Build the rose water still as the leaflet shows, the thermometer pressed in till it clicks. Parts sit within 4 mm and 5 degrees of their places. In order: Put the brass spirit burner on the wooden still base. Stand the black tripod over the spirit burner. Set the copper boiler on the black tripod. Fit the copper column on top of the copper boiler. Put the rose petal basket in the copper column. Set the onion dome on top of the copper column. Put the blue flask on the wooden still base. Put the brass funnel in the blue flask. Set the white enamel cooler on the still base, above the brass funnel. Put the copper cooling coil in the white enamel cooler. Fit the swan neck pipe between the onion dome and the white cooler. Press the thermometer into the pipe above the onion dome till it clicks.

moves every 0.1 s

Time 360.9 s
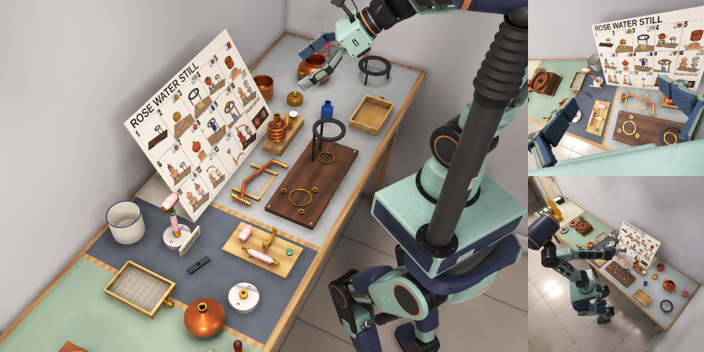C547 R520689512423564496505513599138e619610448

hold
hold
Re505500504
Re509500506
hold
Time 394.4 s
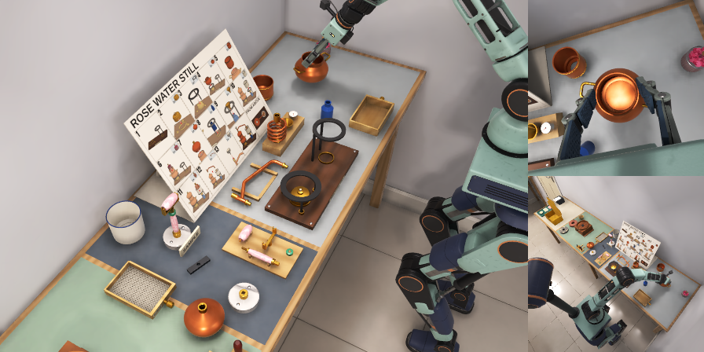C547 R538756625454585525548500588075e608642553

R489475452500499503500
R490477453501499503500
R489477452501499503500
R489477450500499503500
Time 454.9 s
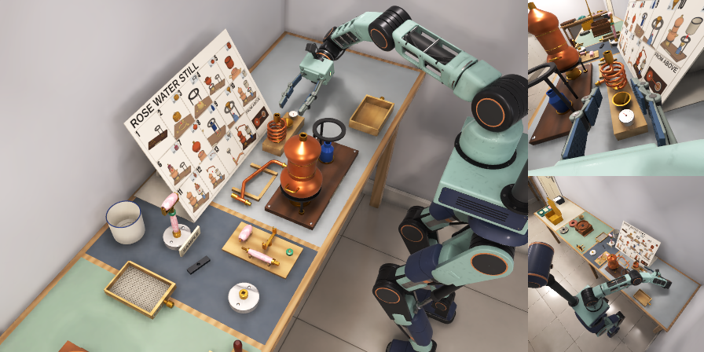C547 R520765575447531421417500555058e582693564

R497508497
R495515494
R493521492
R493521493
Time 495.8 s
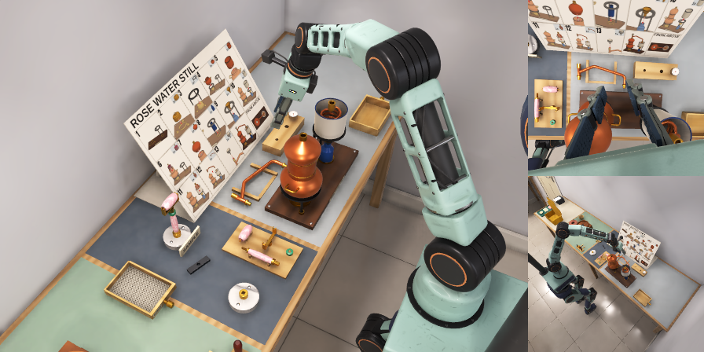C547 R508727518474594520519485597039e554624429

R473530494499482495500
R476534496499482495500
R478536497499482495500
R480539498499482495500
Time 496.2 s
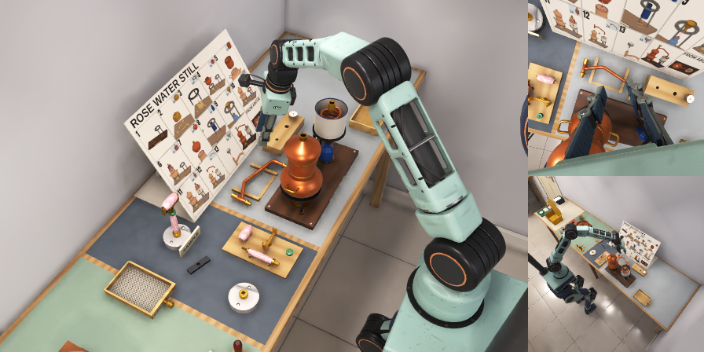C547 R496743516478597510487487598039e546634437

R483541500499481495500
R486537501499482495500e488528521
R490535501499482495500
R493529501500482495500
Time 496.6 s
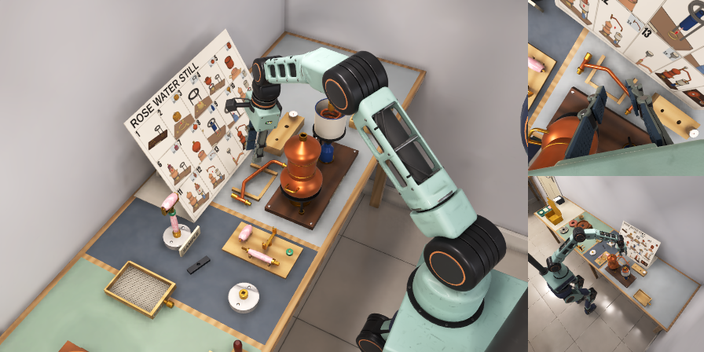C547 R491757516484599504463490592039e540647446

R494525501500482494500
R496519501500482495500
R497516500499482495500
R499511501499484495500
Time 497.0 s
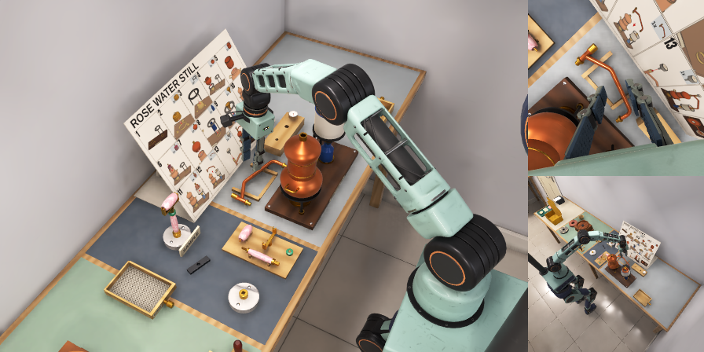C547 R489767516493600499436496577039e536657450

R499508501499487496500
R500508500500490497500
R500508500500494498500
R500507499
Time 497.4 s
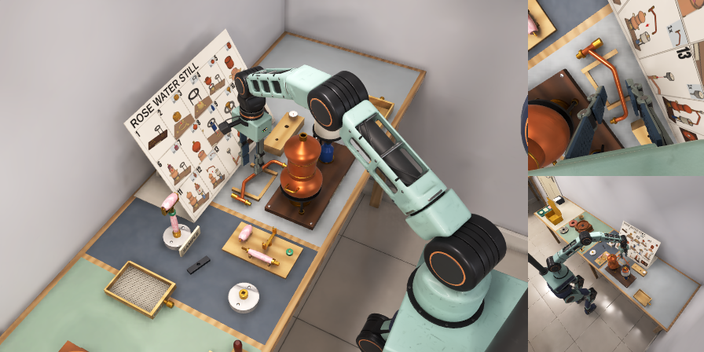C547 R489770516497600498427499568039e534662452

hold
hold
hold
R499504501500500500496
R499509502500500499500
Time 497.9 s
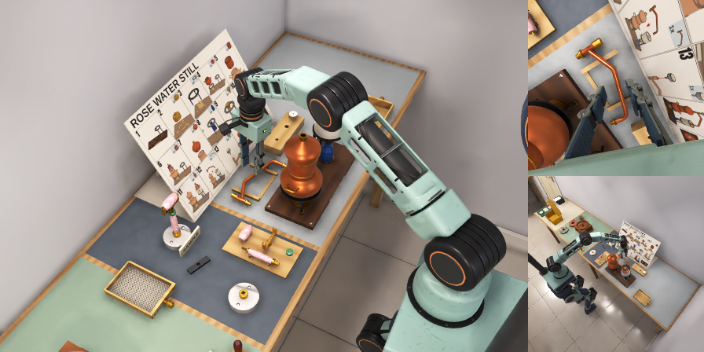C547 R488771517497600498427499568039e534663452

R499517502500500498500
R499522502500500498500
R499522501
R500518500
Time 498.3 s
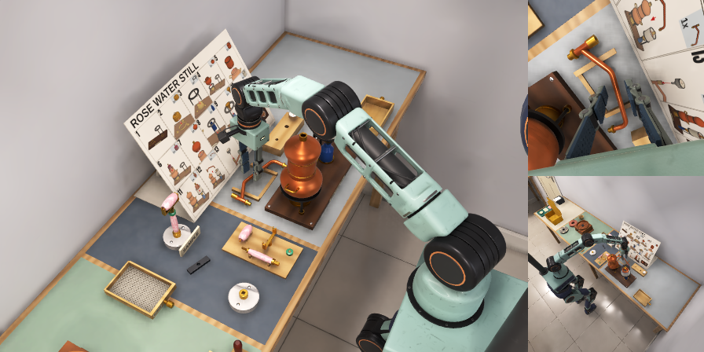C547 R488780517500600497427502568035e531670454

R500513500
R500510500
R500505500
hold
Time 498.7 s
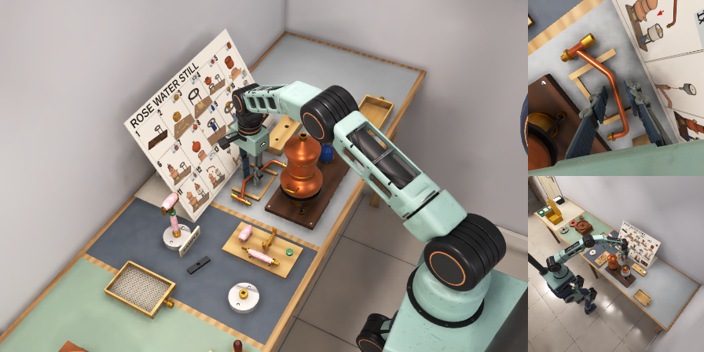C547 R488784517499600497427501568035e531673455

hold
R500500500500500500465
hold
hold
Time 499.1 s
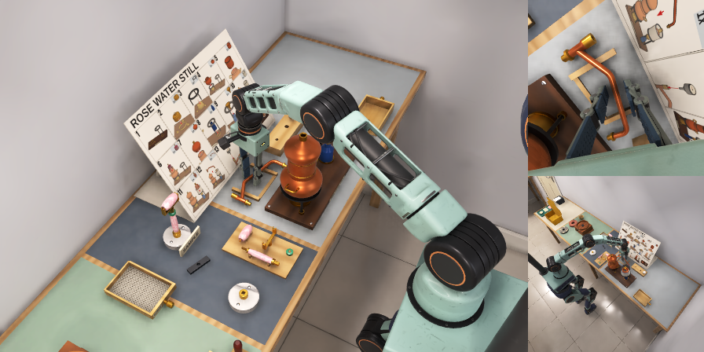C547 R488784517499600497427501568032e531672455

hold
hold
hold
R500497500
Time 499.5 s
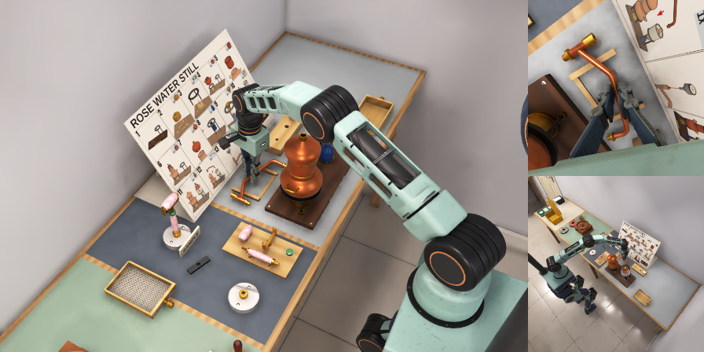C547 R488784517499600497427501568009e531672455

R500491500
R502482501502500502500
R504472503504500506500
R507461506505500510500
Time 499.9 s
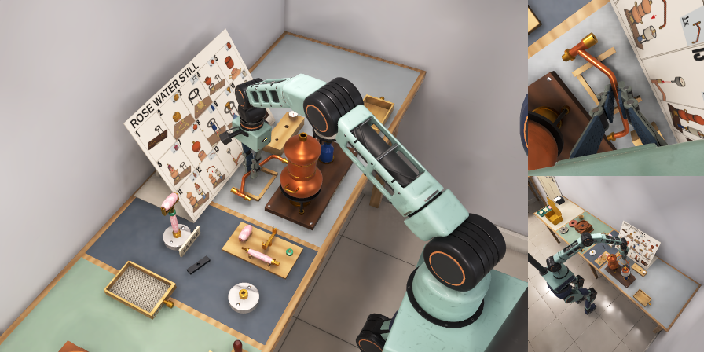C547 R488779517497600500427498568009e533664453

R510451508506500514500
R512448508508500516500
R513446508508500516500
R513447508508500516500
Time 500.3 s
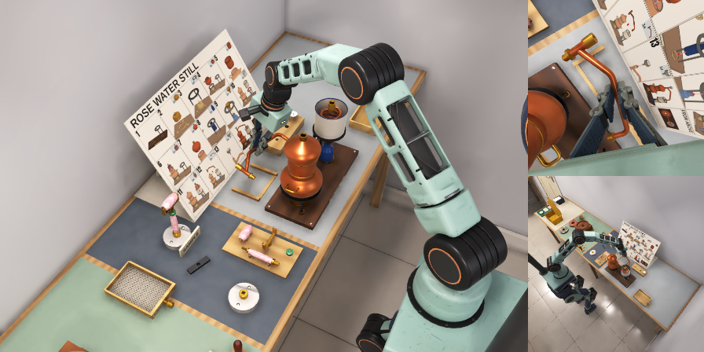C547 R493758520476597511430475567009e549642448

R514446509508500517500
R516448507508500516500
R518447507508500517500
R518449505508500517500
